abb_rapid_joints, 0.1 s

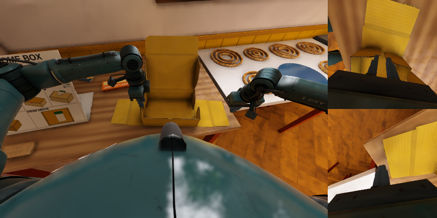R joints 73 65 -89 114 -112 75 -129, 432 -300 40, 18 -4 -98, -1 100 -5, 0. L joints 76 36 -85 106 79 -90 -19, 427 118 77, 0 -1 -100, 100 3 0, 22. Torso joints 372. Base. Head 3 55. Camera 99 3 490, 58 3 -81, 5 -100 0
T_ROB_R: MoveAbsJ [72.6,65.1,-89.1,113.6,-112.3,75.0,-129.0], vmax, fine, tool0;
T_ROB_R: g_MoveTo 0.0;
T_ROB_L: MoveAbsJ [76.0,35.8,-84.5,105.7,78.8,-90.0,-19.1], vmax, fine, tool0;
T_ROB_L: g_MoveTo 22.1;
Set_torso [372.4];
Set_base [0.0,0.0,0.0];
Set_head [2.9,54.6];

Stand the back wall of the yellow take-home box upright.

T_ROB_R: MoveAbsJ [70.6,63.9,-90.0,111.6,-114.2,72.8,-128.9], vmax, fine, tool0;
T_ROB_R: g_MoveTo 0.6;
T_ROB_L: MoveAbsJ [74.6,35.3,-85.5,103.7,78.9,-89.2,-20.2], vmax, fine, tool0;
T_ROB_L: g_MoveTo 24.4;
Set_torso [371.2];
Set_base [0.2,0.0,0.0];
